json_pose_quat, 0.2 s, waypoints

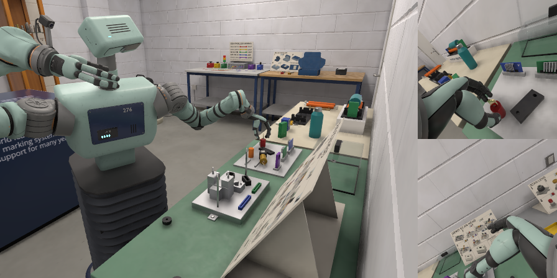R 401 -75 399, 3 95 -30, 98 -8 -16, 81, tips 13 -10 103, 18 89 104, 3 90 105. L 240 586 55, 29 -6 -96, -18 -98 0, 33, tips 13 -17 104, 20 -63 105, 5 -63 105. Base. Camera 1022 -229 469, -78 52 -36, 56 83 -2
{"right": {"position": [0.401, -0.075, 0.399], "rotation": [0.446, -0.623, -0.512, -0.389], "gripper": 0.081, "thumb": [0.013, -0.010, 0.103], "index": [0.018, 0.089, 0.104], "middle": [0.003, 0.090, 0.105]}, "left": {"position": [0.240, 0.586, 0.055], "rotation": [0.016, 0.985, -0.091, 0.147], "gripper": 0.033, "thumb": [0.013, -0.017, 0.104], "index": [0.020, -0.063, 0.105], "middle": [0.005, -0.063, 0.105]}, "base": [0.000, 0.000, 0.000]}

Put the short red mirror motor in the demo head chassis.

{"right": {"position": [0.400, -0.076, 0.399]}, "left": {"position": [0.244, 0.585, 0.042], "gripper": 0.036, "thumb": [0.012, -0.015, 0.104], "index": [0.021, -0.064, 0.105]}}
